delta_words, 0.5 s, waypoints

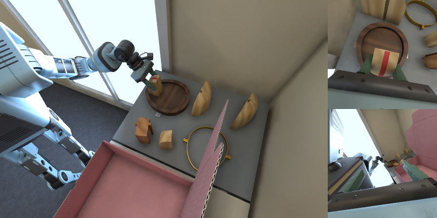R -550 273 -108, 64 7 77, 74 21 -64, 110. L -81 661 523, 56 79 -25, -41 0 -91, 47. Base. Camera 1596, -6 86 50, 100 6 0

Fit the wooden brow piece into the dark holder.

R right 0 tipaway 0 L down 2 tipaway 0 open 12 B500500500
